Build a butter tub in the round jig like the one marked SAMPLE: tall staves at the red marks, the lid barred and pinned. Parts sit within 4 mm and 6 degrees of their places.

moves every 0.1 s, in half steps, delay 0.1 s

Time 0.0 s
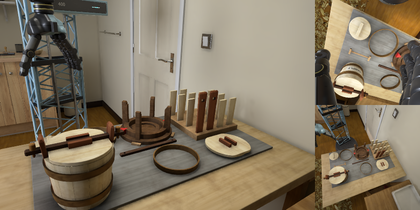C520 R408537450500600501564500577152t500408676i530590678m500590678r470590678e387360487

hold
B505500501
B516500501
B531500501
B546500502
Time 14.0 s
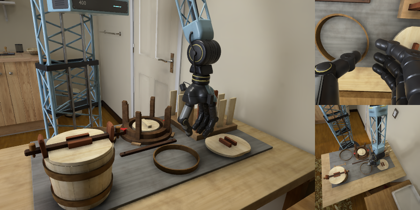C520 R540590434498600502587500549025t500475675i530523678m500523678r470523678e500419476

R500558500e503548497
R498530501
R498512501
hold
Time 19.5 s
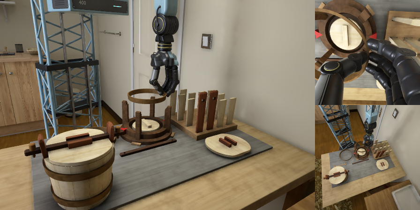C520 R510568490500600500587500549000t500490675i530506676m500511678r470505677e500384496

hold
hold
hold
R500500500
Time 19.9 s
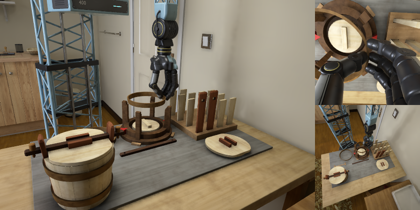C520 R510571490500600501587500549000t500490675i530506676m500511678r470505677e501387494

R500502500
R499510498
R497520497
R497534497
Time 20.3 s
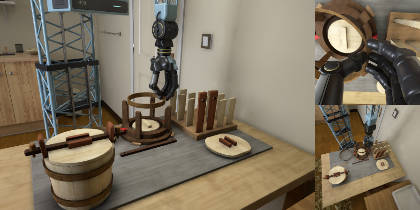C520 R510573490500600501587500549000t500490675i530506676m500511678r470505677e501388494

R498542499
R500552500
R500558500
R500566500m500487494r500494498
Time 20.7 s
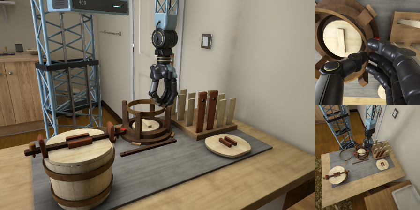C520 R510582490499600501587500549000t500490675i530506676m500511678r470505677e503396491

R500566500
R500558500
R500544500
R498532501
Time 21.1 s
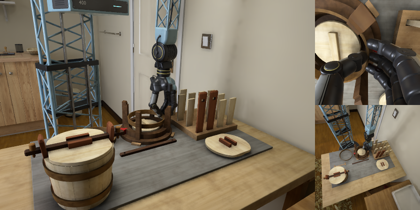C520 R510595490499600502587500549000t500490675i530506676m500511678r470506677e507409488

R500524500
R500512500
R498504501
hold
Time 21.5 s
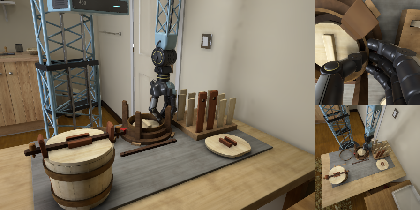C520 R510599490500600501587500549000t500490675i530506676m500511678r470505677e508414487

hold
Rt500507497i500497499m500493498r500497499
Rt500500499i500499500m500499500r500499500
Rt500499500i500501500m500501500r500501500
hold
Rt500499500i500501500m500501500r500501500
Ri500502500m500501500r500501500
Rt500495500i500506500m500505500r500506500
Rt500489501i500510501m500510500r500513500
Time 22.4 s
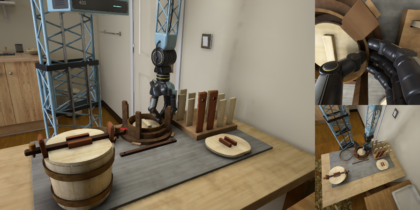C520 R510599490500600501587500549003t500487675i530508677m500513678r470507678e508414487

Rt500486500i500513501m500515499r500515500
Rt500490501m500514500
Ri500507501m500509500
Rm500500501r500503501
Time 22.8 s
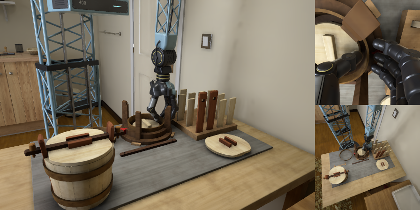C520 R510599490500600501587500549026t500476675i530520677m500525677r470521677e508414487

R500492500m500496500
R500478500m500495500
R499456498500504500500
R499430498500510500500m500498500
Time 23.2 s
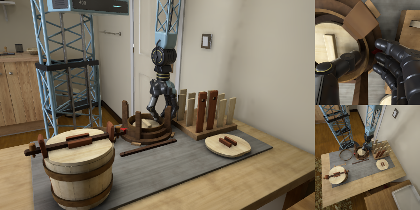C520 R510598490500600501587500549028t500474676i530523678m500525678r470524678e507412488

R499404496500520500500
R495384495500532500500
R478384481501540502500
R456402462501546502500
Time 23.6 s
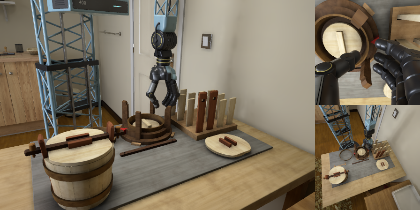C520 R509579489500600501593499536026t500474676i530523678m500524678r470524678e502394491

R433436440502546499500
R412474423502544499500
R399504412502540501500
R398518410501538502500
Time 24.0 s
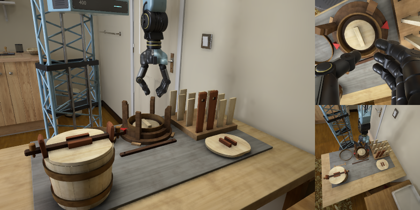C520 R500565481501600501600499509026t500474676i530523678m500523678r470524678e488380482

R399522412500538500500
R399524414500536500500
R399528414500536500500
R402536415500538500500
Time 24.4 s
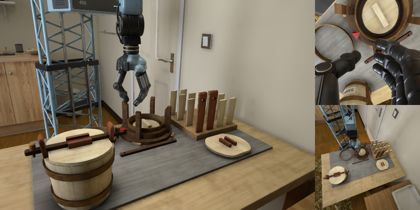C520 R476569460500600501598500478026t500474676i530523678m500523678r470524678e470384463

R415556426500542500500
R434584444500542500500
R459604466498540501500e453604436
R481610485498534501500
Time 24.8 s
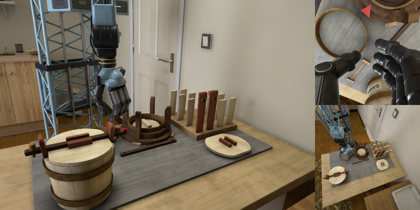C520 R459580445501600502587500451026t500474676i530523678m500523678r470524678e453396447

R495592497498524501500
R500562500498514499500
R502532501
R500512500
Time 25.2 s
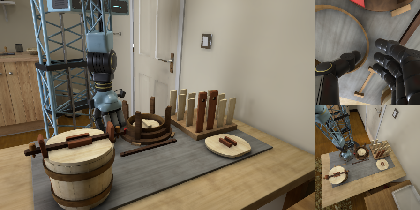C520 R456598443500600502577501436026t500474676i530523678m500523678r470524678e449415439

hold
R500500500500500500500
hold
hold
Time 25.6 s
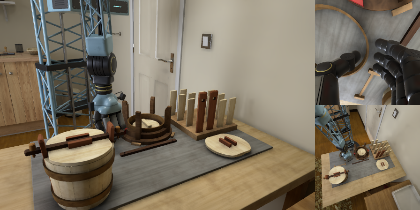C520 R456601443501600501576500435026t500474676i530523678m500523678r470524678e448416438

R500506500
R501514502
R501524502
R500530500501500502500
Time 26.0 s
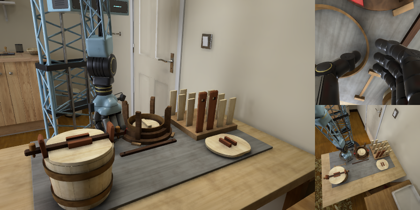C520 R456602443501600501576500435026t500474676i530523678m500523678r470524678e448418438

R500528500
R502520499
R500510500
hold
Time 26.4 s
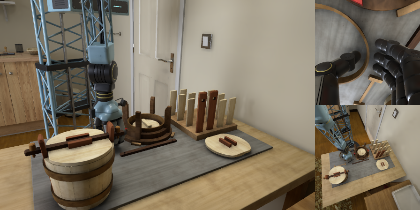C520 R457608443500600501576501435026t500474676i530523678m500523678r470524678e450423438

hold
R500500500
Rt500502500i500498500m500499500r500497500
Rt500505500i500495500m500496500r500494500
hold
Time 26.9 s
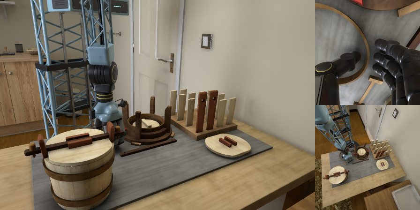C520 R456608443500600501576501435025t500475676i530523678m500523678r470523678e450424438

Rt500505500i500495500m500496500r500494500
Rt500505500i500495500m500496500r500494500
Rt500505500i500495500m500496500r500494500
Rt500505500i500495500m500496500r500494500
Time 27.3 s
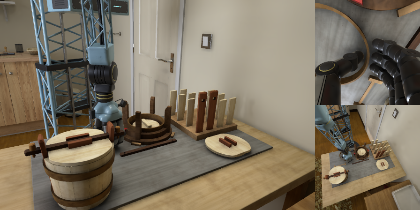C520 R457608443500600501576501435014t500481676i530517678m500518678r470516679e450424438

Rt500505500i500495500m500496500r500494500
Rt500505500i500495500m500496500r500494499
Rt500505500i500495500m500496500
R500498500t500505500i500495500m500495500r500497500
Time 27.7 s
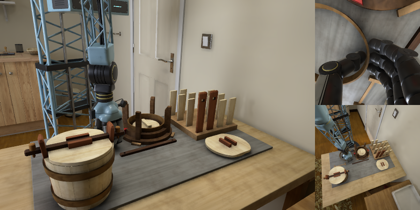C520 R457608443500600501576501435004t500486676i530511678m500514678r470509678e450424438

R500486500t500505500m500495500
R500472500t500501500i500499500m500499500r500499500
R500454500t500507496i500497498m500497498r500496498
R499438502500504500500t500514492i500493496m500493496r500492496
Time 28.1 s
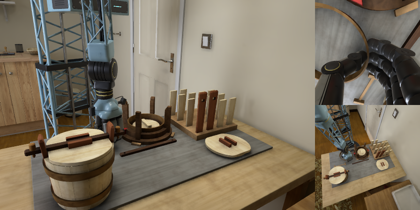C520 R457604443500600501576501435001t500488677i530508679m500512679r470508679e450421438

R500414500500508500500t500519490i500491495m500490495r500490495
R502392501502512499500m500491496
R514378504502514499500
R528380511500518500500i500492497
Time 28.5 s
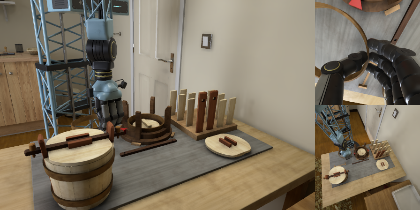C520 R457585443501600501572500430000t500489675i530507677m500511677r470506677e450404442

R556400522501520502500
R584426533502520501500
R605460541502518501500
R614486543500516500500
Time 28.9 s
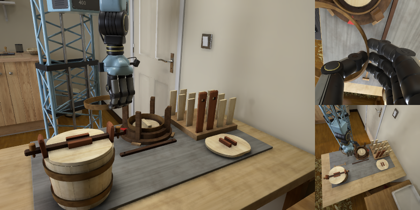C520 R470566448501600501561500421000t500490675i530507677m500511677r470506677e460383457

R616504542500514500500
R614512545500514500500
R603514540500512500500
R584512535500508500500
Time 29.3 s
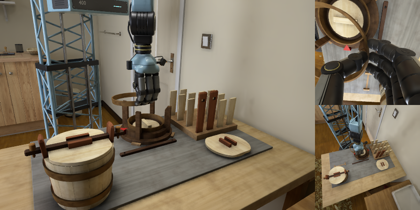C520 R493567457501600501553500415000t500490675i530507677m500511677r470506677e482383473

R553514520500506500500
R527520509
R509516502
R502508499
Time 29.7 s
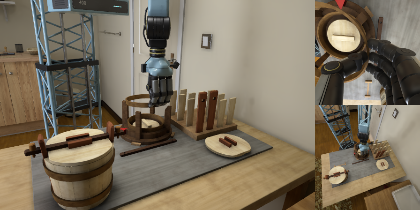C520 R504571461500600501549500413000t500490675i530507677m500511677r470506677e494388483

hold
hold
R497506497507500502500
R496512495514500506500
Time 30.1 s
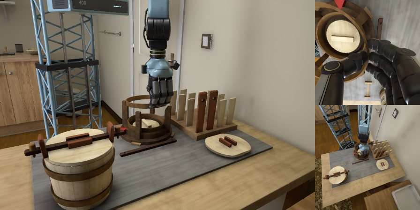C520 R504571461501600501550500413000t500490675i530507677m500511677r470506677e494389482

R499520496517500508500
R499522498512500505500
R498524499
R497520497
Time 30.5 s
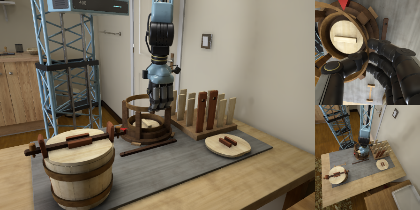C520 R503575461496599510549511414000t500490675i530507677m500511677r470506677e498395484

R500514500
hold
hold
hold
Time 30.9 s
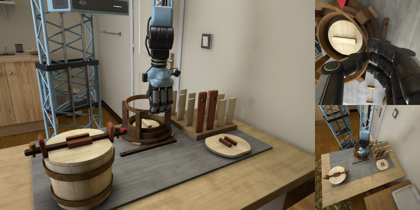C520 R503578461496599510549511414000t500490675i530507678m500511677r470506677e499397483

Rt500496499i500506500m500505499r500506500
Rt500493498i500505499r500505499
Ri500505499m500505499
Rt500493498i500505499m500505499r500505499
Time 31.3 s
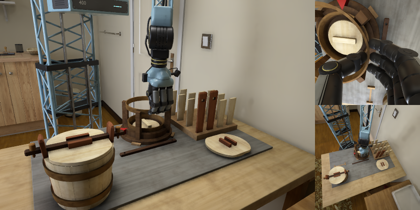C520 R503578461497599510549511414005t500486674i530511677m500515676r470510677e499397483

Rt500487501i500506500m500507500r500506500
Rt500489503i500507501m500509502r500507501
Rt500492503i500508501m500509502r500508501
Ri500508501m500506502r500508501
